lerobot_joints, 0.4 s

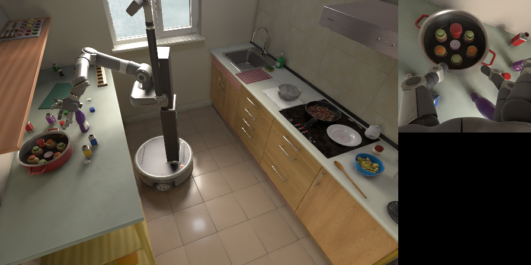R joints 7 70 98 112 -137 96 133, 507 472 193, 56 32 -76, 57 -81 8, 76, tips 0 -51 176, 30 125 157, 0 49 178, -30 124 157. Torso joints 801. Base. Camera -294 1589 1122, -3 -73 -68, -100 4 0
{"j1.pos": 7.2, "j2.pos": 69.7, "j3.pos": 97.8, "j4.pos": 111.8, "j5.pos": -137.2, "j6.pos": 96.4, "j7.pos": 133.4, "grip.pos": 50, "thumb_x.pos": 0.0, "thumb_y.pos": -51.0, "thumb_z.pos": 175.6, "index_x.pos": 30.3, "index_y.pos": 124.5, "index_z.pos": 157.0, "middle_x.pos": 0.0, "middle_y.pos": 48.7, "middle_z.pos": 178.3, "ring_x.pos": -30.3, "ring_y.pos": 124.4, "ring_z.pos": 157.3, "t1.pos": 801.0, "forward.pos": 0.0, "left.pos": 0.0, "turn_left.pos": 0.0}

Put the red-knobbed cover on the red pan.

{"done": true}
